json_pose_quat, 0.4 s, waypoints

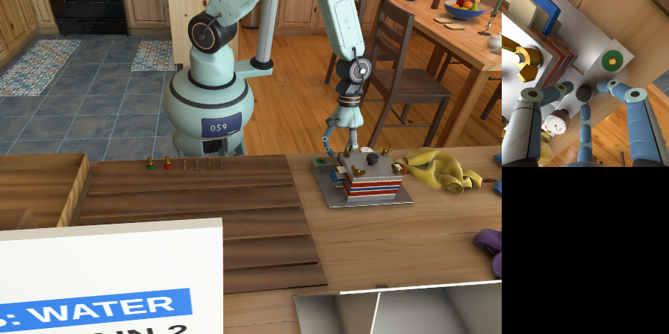R 370 280 56, 25 -7 -97, -96 11 -25, 42, tips 0 -29 146, 26 14 147, -25 15 147. Base. Camera 1040 -329 681, -70 32 -63, 38 92 5
{"arm": {"position": [0.370, 0.280, 0.056], "rotation": [0.071, -0.657, 0.743, -0.108], "gripper": 0.042, "thumb": [0.000, -0.029, 0.146], "index": [0.026, 0.014, 0.147], "middle": [-0.025, 0.015, 0.147]}, "base": [0.000, 0.000, 0.000]}

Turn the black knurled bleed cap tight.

{"arm": {"position": [0.372, 0.280, 0.054], "rotation": [0.017, -0.916, 0.381, -0.126], "gripper": 0.043, "index": [0.026, 0.015, 0.147], "middle": [-0.026, 0.015, 0.146]}}
